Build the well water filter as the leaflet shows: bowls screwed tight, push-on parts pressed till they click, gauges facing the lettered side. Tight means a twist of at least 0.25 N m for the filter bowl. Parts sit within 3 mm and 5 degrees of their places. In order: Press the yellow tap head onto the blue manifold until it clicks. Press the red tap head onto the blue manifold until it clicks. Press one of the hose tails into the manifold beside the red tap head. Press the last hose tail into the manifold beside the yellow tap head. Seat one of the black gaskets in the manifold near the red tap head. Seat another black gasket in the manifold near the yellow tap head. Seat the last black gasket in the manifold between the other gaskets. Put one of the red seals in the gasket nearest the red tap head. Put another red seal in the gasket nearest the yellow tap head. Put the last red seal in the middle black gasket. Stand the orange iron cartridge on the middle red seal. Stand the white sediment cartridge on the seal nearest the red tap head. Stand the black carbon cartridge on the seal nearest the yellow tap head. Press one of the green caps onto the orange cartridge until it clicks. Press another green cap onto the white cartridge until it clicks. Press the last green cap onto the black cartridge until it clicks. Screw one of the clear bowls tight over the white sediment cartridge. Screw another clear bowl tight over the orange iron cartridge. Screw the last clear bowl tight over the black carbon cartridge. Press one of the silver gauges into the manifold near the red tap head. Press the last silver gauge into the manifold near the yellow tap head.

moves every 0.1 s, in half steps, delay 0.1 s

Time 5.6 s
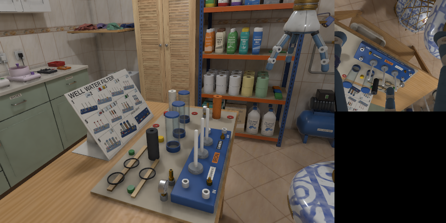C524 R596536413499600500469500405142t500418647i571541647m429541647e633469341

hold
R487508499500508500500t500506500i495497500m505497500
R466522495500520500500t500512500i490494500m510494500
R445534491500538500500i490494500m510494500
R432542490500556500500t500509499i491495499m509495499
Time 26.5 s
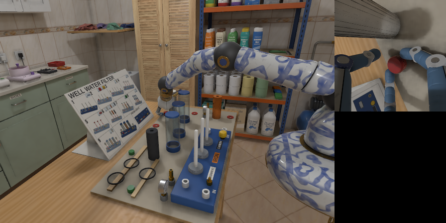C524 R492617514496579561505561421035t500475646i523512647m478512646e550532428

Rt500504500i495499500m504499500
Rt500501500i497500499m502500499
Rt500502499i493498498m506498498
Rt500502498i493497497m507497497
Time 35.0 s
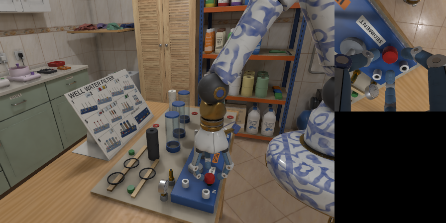C524 R526602371500600500499500400041t500472646i525514646m475515646e577478384

Rt500511500i490495500m510494500
Rt500510500i490495500m510494500
Rt500502499i496498498m504498498
Rt500501500i499499500m501499500
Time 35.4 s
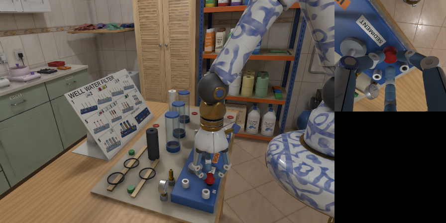C524 R526602371500600500499500400019t500483646i515509646m485509646e577478384

Ri499499500m501499500
Rt500505499i494497498m506497498
Rt500501500i499500500m501500500
Ri499500500m501500500
Rt500502499i497498499m503498499
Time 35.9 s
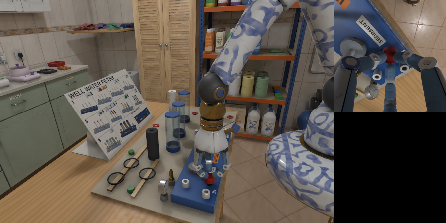C524 R526602371500600500499500400016t500484646i513508646m487508646e577478384

Rt500499500i501500500m499500500
Rt500503499i497498498m503498498
Rt500503499i496498498m504498498
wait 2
Rt500497502i504502503m496502503
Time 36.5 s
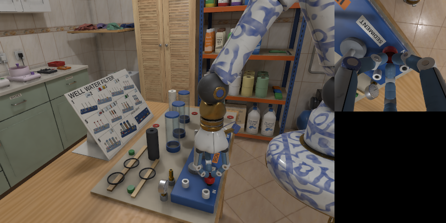C524 R526602371500600500499500400006t500488644i508505643m492505643e577478384

Rt500499501i502501501m498501501
Rt500497502i505502503m495502503
Rt500499501
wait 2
R500504502
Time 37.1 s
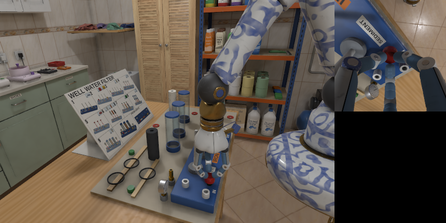C524 R526602371500600500499500400015t500485647i513507647m487507647e577478384

R502510502500502502500
R502514502
R500518500
R500518500
